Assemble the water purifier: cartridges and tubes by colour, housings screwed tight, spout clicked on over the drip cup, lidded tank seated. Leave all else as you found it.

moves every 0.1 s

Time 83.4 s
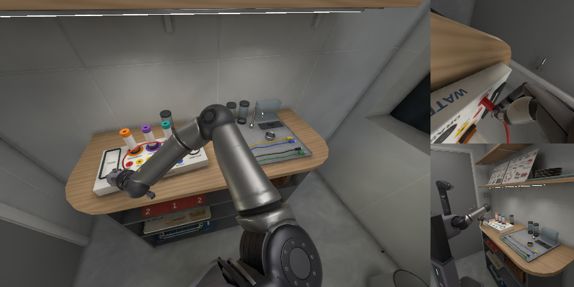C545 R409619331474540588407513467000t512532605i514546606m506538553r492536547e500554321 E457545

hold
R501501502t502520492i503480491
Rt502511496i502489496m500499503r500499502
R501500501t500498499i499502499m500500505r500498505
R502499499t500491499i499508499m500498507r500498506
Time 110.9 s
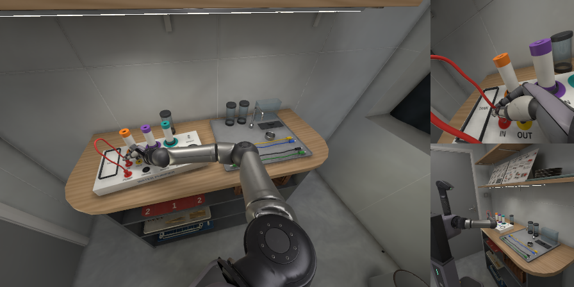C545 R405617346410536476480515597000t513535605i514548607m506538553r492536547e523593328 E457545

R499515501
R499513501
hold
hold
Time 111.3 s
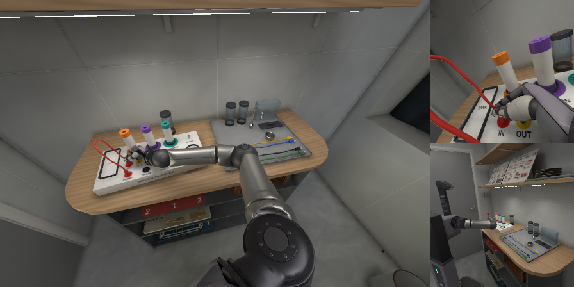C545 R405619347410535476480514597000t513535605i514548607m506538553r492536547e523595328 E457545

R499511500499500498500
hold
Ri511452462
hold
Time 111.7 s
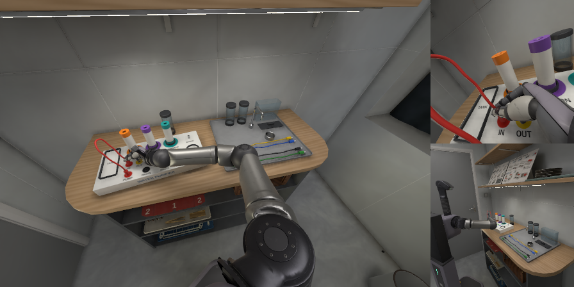C545 R405619346410535475479515597000t513535605i514548607m506538553r492536547e523595328 E457545

hold
R499514500
R499517499t505541474i509456469m500501499r500501499e500511497
R499520499t504535481i507461477m500500498r500501498e500514496
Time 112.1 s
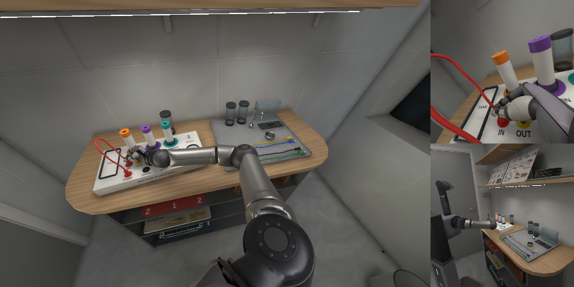C545 R405619346409535475479514597000t513535605i514548607m506538553r492536547e523595328 E457545

R499523500t502527487i505468484m500501498e499516495
Rt501522492i503474489
R499521501t501523491
R499511499i503476489m500499501r500500501
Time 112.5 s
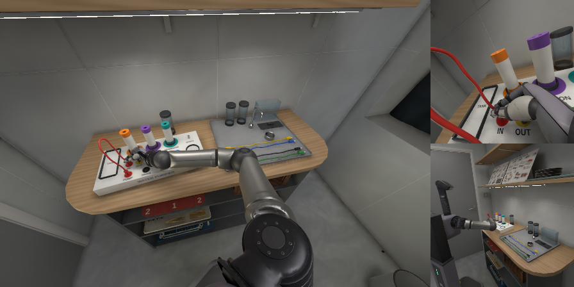C545 R405621347409534475479514597000t514533606i515546606m506539551r492537545e523598327 E457545

R499503499
R499498499
R499495499m500500501
R499496499
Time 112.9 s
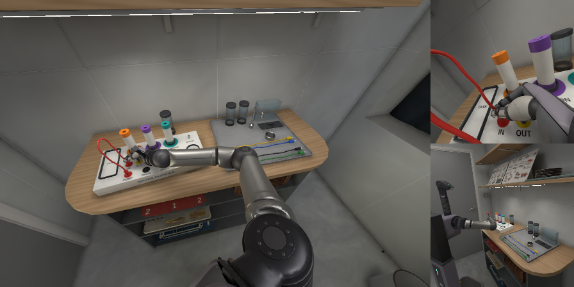C545 R405619346410535475480515597000t513533606i514547606m506538552r492537546e524597327 E457545

hold
hold
Rt502520493i504478491
Rt501515495i503483494
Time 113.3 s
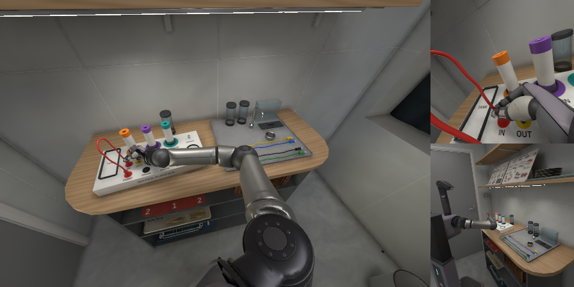C545 R405619346410536475480516597000t512533606i513547606m506538552r492537546e524596327 E457545

Rt501513496i503485495
R500499498t501512496i502487495m500500501r500499501
R500498498t500504498i500495498m500499504r500499504
R500497498t499495499i498505499m500499508r500498507
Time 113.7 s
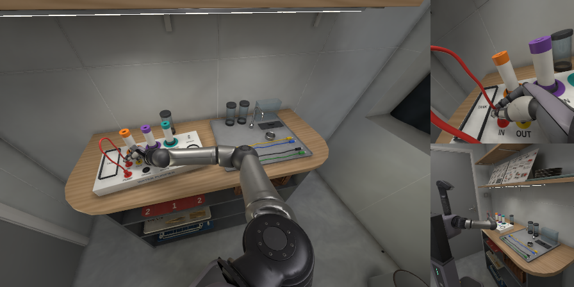C545 R406619346410536475480516597000t512533606i513547606m506538554r492536548e524596327 E457545

R501497499t500491499i499507499r500499506
R507494501t501490499i500507499m500500505r500499505
R517490503t500494499r500499503
R531486508i500502500
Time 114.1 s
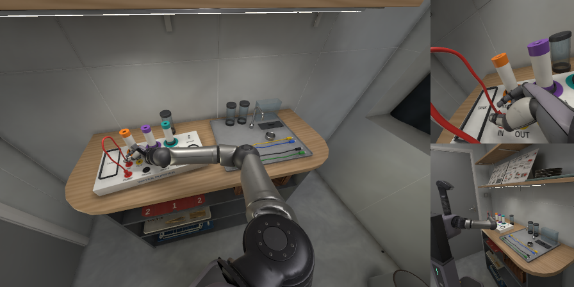C545 R407617346410536475480516597009t513524605i513554605m506537561r492534555e526595327 E457545

R547481512m500500501
R562481516501500498500
R573484519503499496500
R578491521504499494500
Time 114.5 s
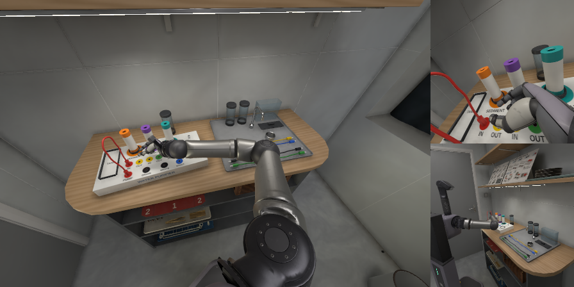C545 R425612351411538476480515597009t512524604i513555605m506537562r492534555e542588326 E457545

R581495523505499493500
R581498523505499493500
R582499523505499493500
R581501523505499493500
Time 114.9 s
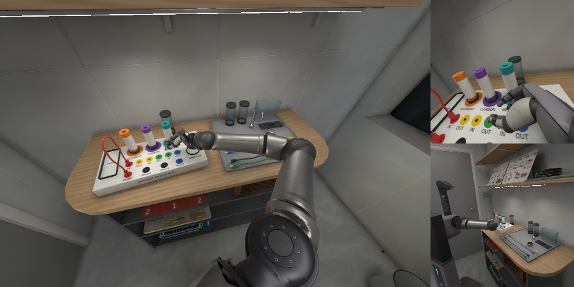C545 R451611359414546477480511597009t512524604i513555605m506537562r492534555e562580318 E457545

R581504523505499493500
R581507523505499493500
R581510523505499493500
R580512523506499493500
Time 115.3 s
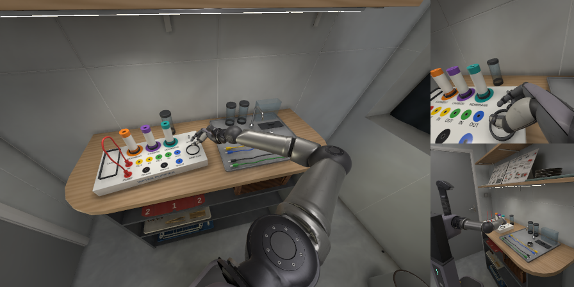C545 R477614367419554479480508598009t512524604i513555605m506537562r492534555e576577307 E457545

R579515523506499493500
R578518523506499492500
R578520523505499492500
R576521522505498492500
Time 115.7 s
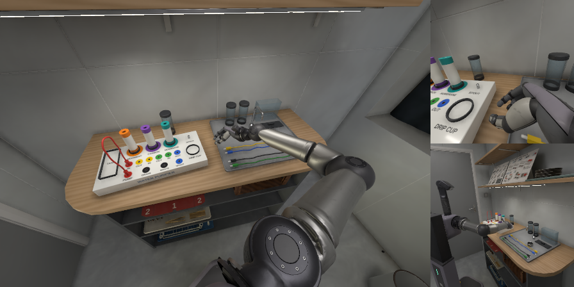C545 R503619375423562482480504598009t512524604i513555605m506537562r492534555e582578299 E457545

R571523520505498493500
R557524516504499494500
R539526511503499496500
R521521506502500497500
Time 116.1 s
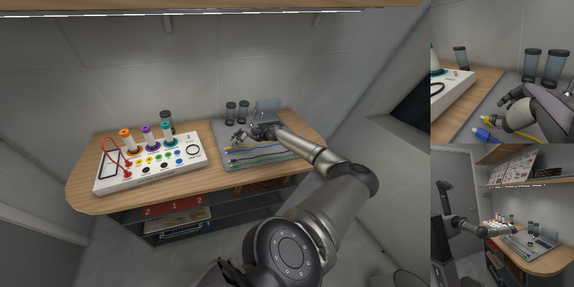C545 R523627380428567484479501598009t512524604i513555605m506537562r492534555e584581296 E457545

R508514503
hold
hold
hold
